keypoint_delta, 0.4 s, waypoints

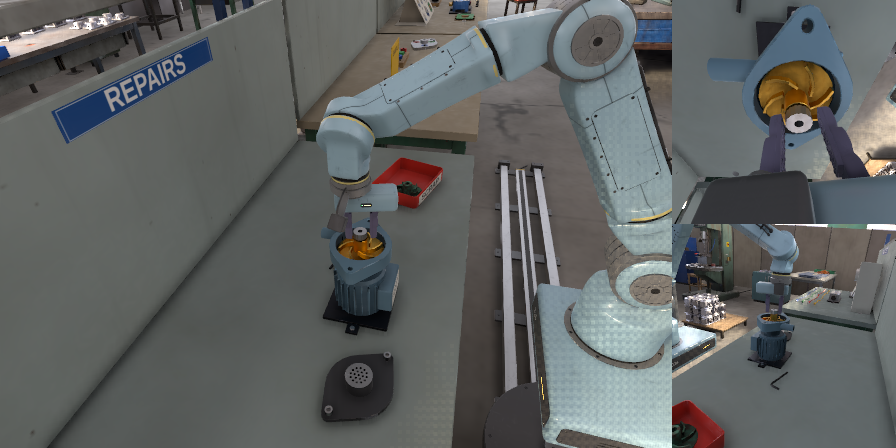R 3 460 581, 0 100 -1, 100 0 -3, 32. Camera 648, -3 61 79, 100 6 0

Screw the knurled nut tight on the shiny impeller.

R506500488518500459482500541
